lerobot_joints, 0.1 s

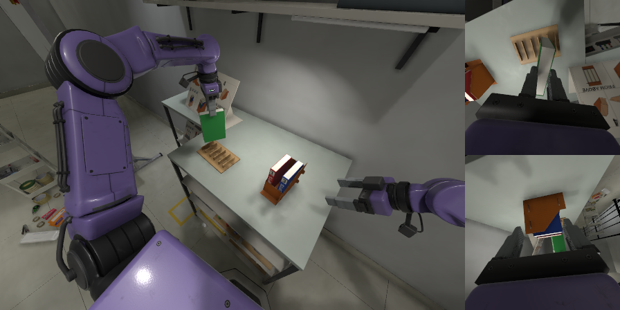R joints 109 61 73 114 -44 -54 -20, 494 -101 972, 17 68 -71, -97 24 1, 80. L joints 150 27 4 72 1 -93 -15, 556 419 1050, 0 0 -100, 61 79 0, 23. Torso joints 679. Base. Camera 118 42 1395, 58 36 -73, 53 -85 0
{"right_j1.pos": 108.5, "right_j2.pos": 61.4, "right_j3.pos": 73.2, "right_j4.pos": 114.4, "right_j5.pos": -43.8, "right_j6.pos": -54.3, "right_j7.pos": -20.3, "right_grip.pos": 85, "left_j1.pos": 149.7, "left_j2.pos": 27.5, "left_j3.pos": 4.3, "left_j4.pos": 71.8, "left_j5.pos": 1.3, "left_j6.pos": -93.2, "left_j7.pos": -14.6, "left_grip.pos": 25, "t1.pos": 679.4, "forward.pos": 0.0, "left.pos": 0.0, "turn_left.pos": 0.0}

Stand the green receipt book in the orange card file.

{"right_j1.pos": 108.6, "right_j2.pos": 61.5, "right_j3.pos": 73.2, "right_j4.pos": 114.5, "right_j5.pos": -43.9, "right_j6.pos": -54.3, "right_j7.pos": -20.2, "right_grip.pos": 85, "left_j1.pos": 151.7, "left_j2.pos": 29.1, "left_j3.pos": 13.0, "left_j4.pos": 75.8, "left_j5.pos": -2.7, "left_j6.pos": -96.2, "left_j7.pos": -29.6, "left_grip.pos": 1, "t1.pos": 679.4, "forward.pos": 0.0, "left.pos": 0.0, "turn_left.pos": 0.0}
